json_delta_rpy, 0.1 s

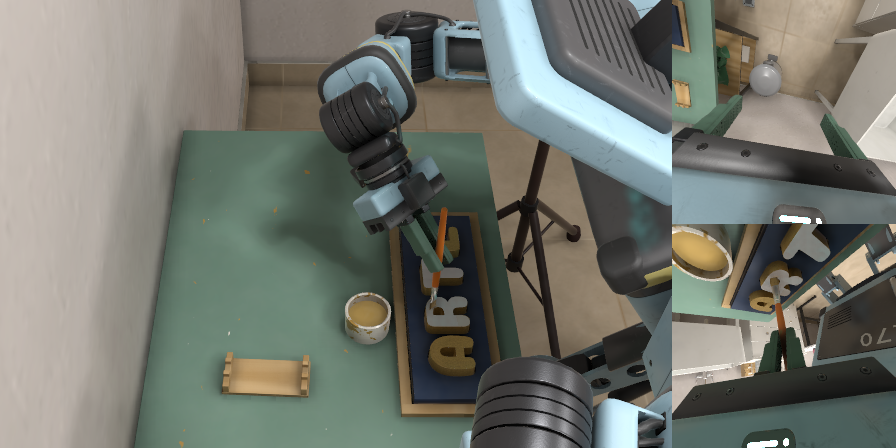R 361 -8 132, -51 52 -69, -71 -70 0, 9. L 395 478 330, 0 0 -100, 0 100 0, 110. Base. Camera 525 749 1016, -3 -68 -73, -100 2 2

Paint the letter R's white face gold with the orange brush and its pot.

{"right": {"position": {"x": -3.8, "y": -3.8, "z": 0.0}, "grip": 0.00}}
